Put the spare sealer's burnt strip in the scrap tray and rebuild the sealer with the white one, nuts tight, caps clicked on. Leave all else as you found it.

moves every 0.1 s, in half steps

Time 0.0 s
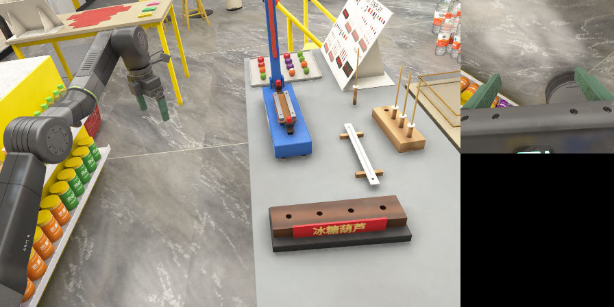C537 R421630484500600500572500431110e383590401

R500498497
B502501500
B508502500
B516505500
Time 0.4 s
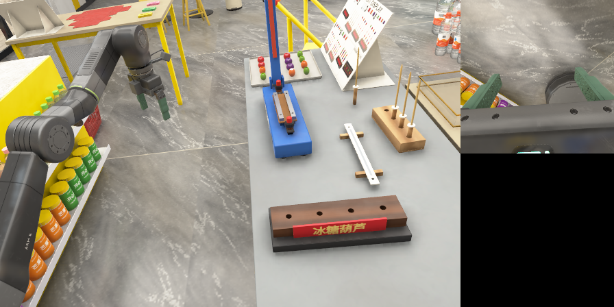C537 R422630486500600500572500431110e384591403

B524508500
B531510500
B538512500
B545514500
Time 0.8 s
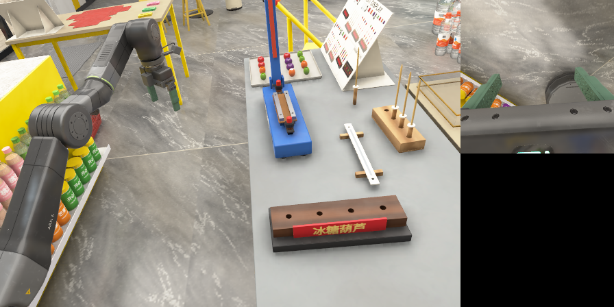C537 R427630497500600500572500431110e390591415

B551516500
B555518500
B559519500
B563520500
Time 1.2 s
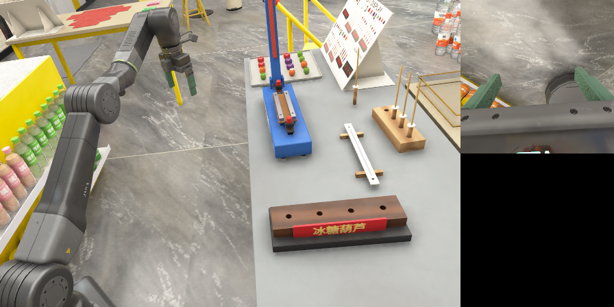C537 R440630523500600500572500431110e401591437

B565520500
B566521500
B567521500
B567521500
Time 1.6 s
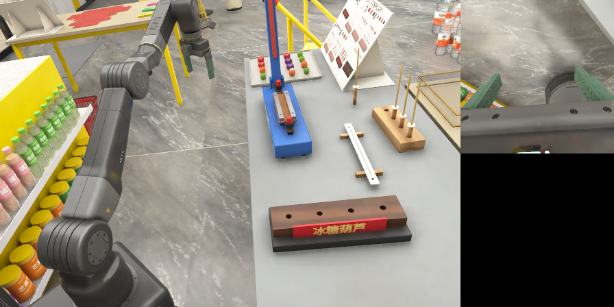C537 R454630550500600500572500431110e415591464

B566521500
B563520500
B560519500
B556518500
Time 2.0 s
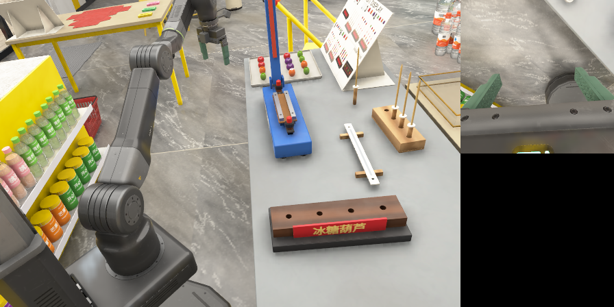C537 R467630575500600500572500431110e428591490

B551517500
B545514500
B539512500
B533510500
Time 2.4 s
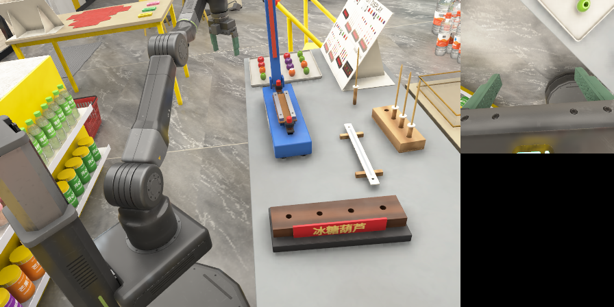C537 R476630593500600500572500431110e438590509

B525508500
B517506500
B509503500
hold
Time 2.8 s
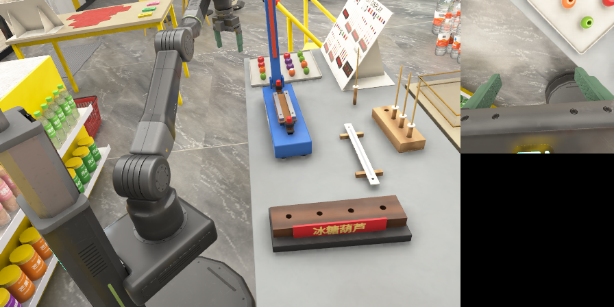C537 R479630599500600500572500431110e441590516

hold
hold
hold
R505498483500500500460
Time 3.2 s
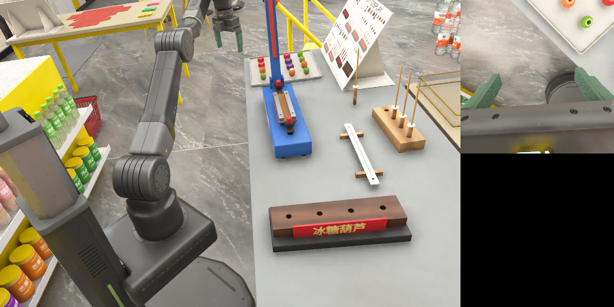C537 R479630599500600500572500431110e442591516

R511494464500498500460
R521488435500496500460
R529490415500492500500
R535488399500486500460
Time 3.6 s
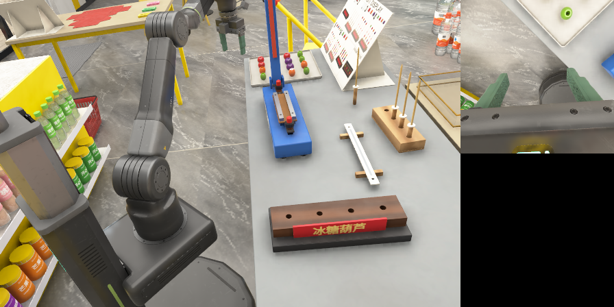C537 R484629584500600500575500434076e442574504

R535488397500482500465
R537490395500480500500
R537490395500478500500
R537490395500478500500
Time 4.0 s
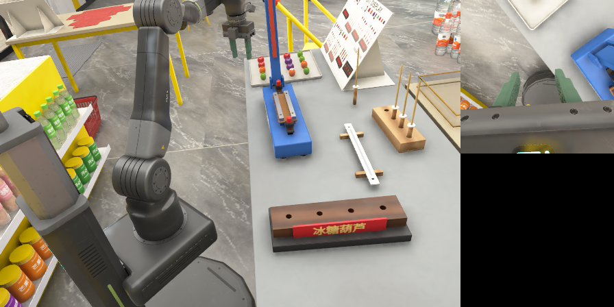C537 R492627562500600500585500447052e443558486

R535490397500480500500
R537490398500480500500
R538490396499478499500
R537492395499478499500
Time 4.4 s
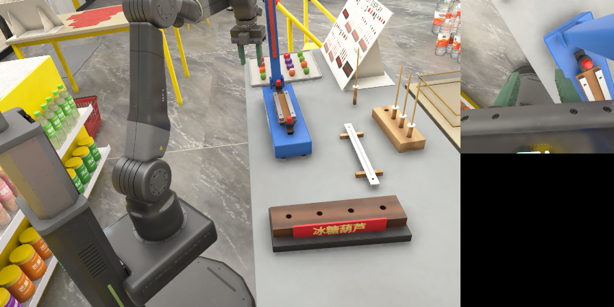C537 R500626543500600500591500459052e443549471

R535492397500480500500
R535492397500480500500
R535492397497478500500
R535492397497478500500
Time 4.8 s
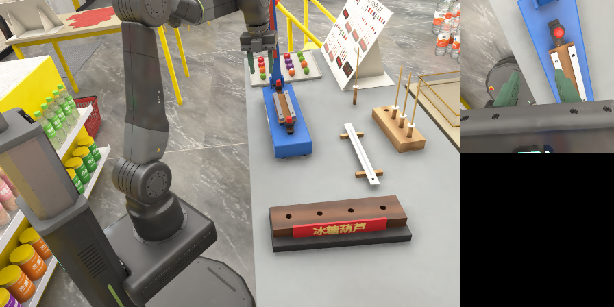C537 R508624517500600500597500477052e442543458

R537494398500480500500
R535494397500480500500
R535494397499478499500
R535496397499478499500
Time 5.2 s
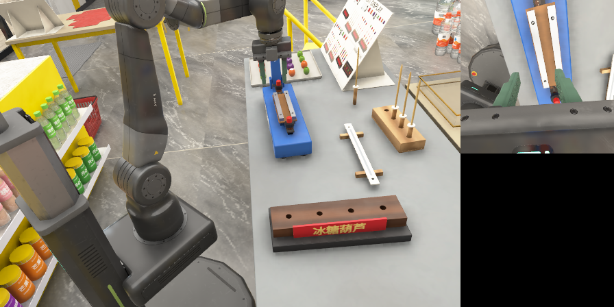C537 R517623495500600500600500493052e442540448

R534500398499480499500
R534502401499486499500
R532504409500490500500
R523510434
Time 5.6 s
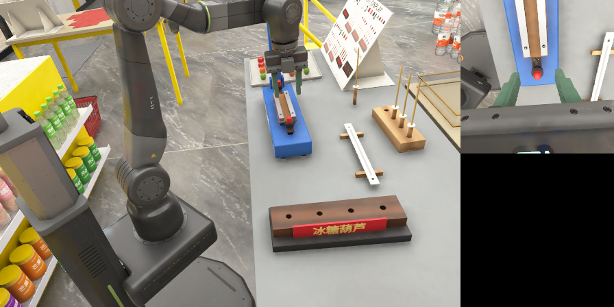C537 R524624475500600501600500503052e442539441

R514512461499498499500
R505506483
hold
hold
hold
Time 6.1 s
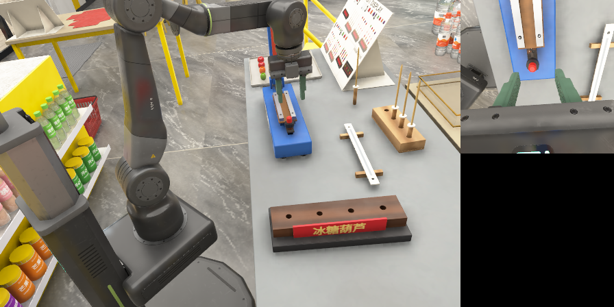C537 R525626471500600500600500503052e443539440

hold
R497500500
hold
R497498500
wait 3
R496508496500500500478
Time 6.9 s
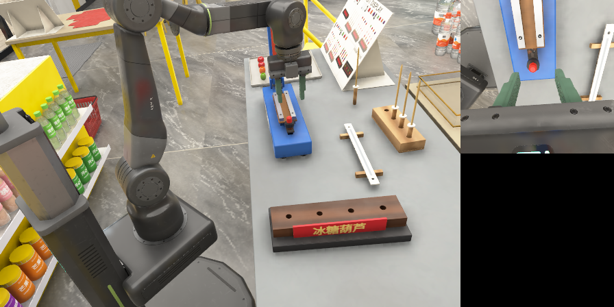C537 R525626471500600500600500503052e442539440

R493520493
R491538489
R488550486
R490548491
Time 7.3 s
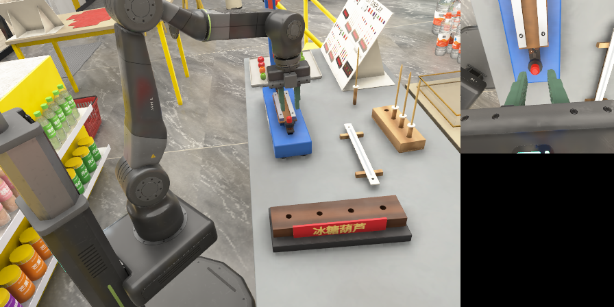C537 R523633469500600500600500503030e443539440

R494540495
R497532497
R497524497
R497512500
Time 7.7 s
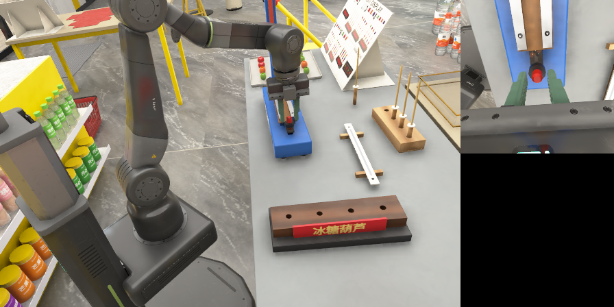C537 R523641469500600500600500503030e445540441

hold
hold
hold
R499498499500502500470
hold
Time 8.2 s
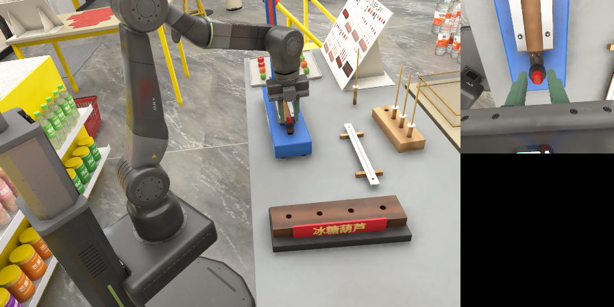C537 R523641469500600500600500503030e445540441

R499500499500500500500
hold
hold
hold
R497494500
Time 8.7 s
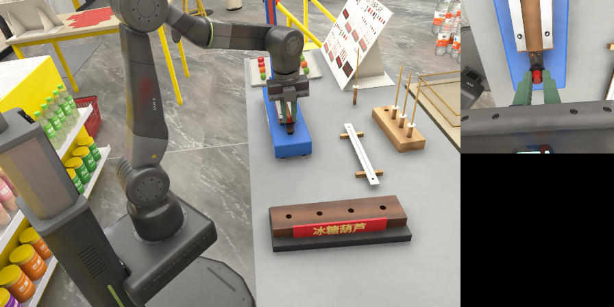C537 R523641469500600500600500502015e445540441

R497484500
R499472499
R501460496
R510480480
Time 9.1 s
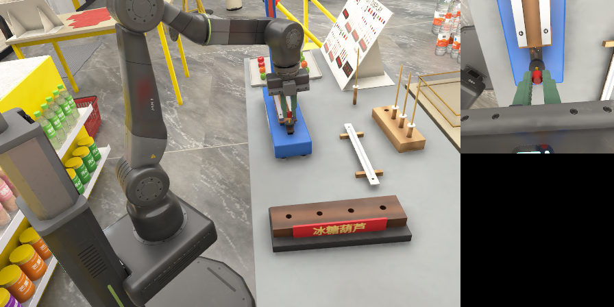C537 R523636468500600500600500503015e444539440

R525506458
R537530439
R544550429
R542566430
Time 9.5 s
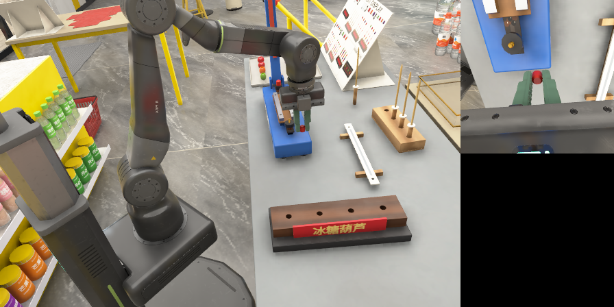C537 R531644454500600500600500502015e450541439

R537576436
R528580449
R518576465
R511560483
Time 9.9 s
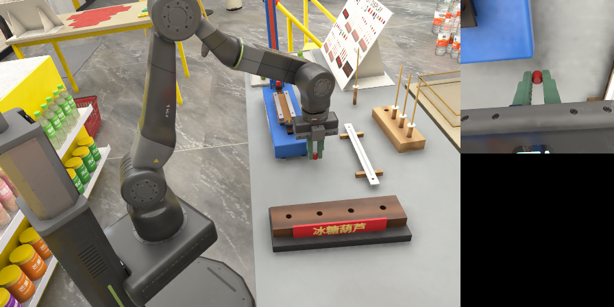C537 R537661445499600500600501503015e463546439

R503538494
R499518499
R497506500
hold
hold
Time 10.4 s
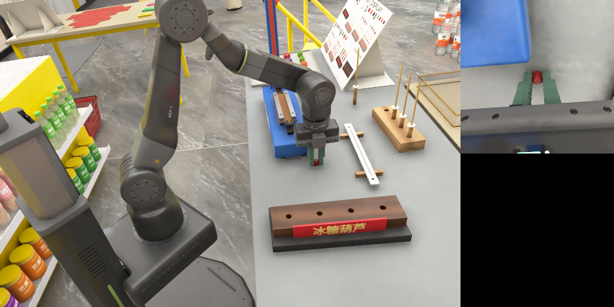C537 R538665444500600500600500503015e466547440

R497500500500500500522
hold
hold
hold
hold
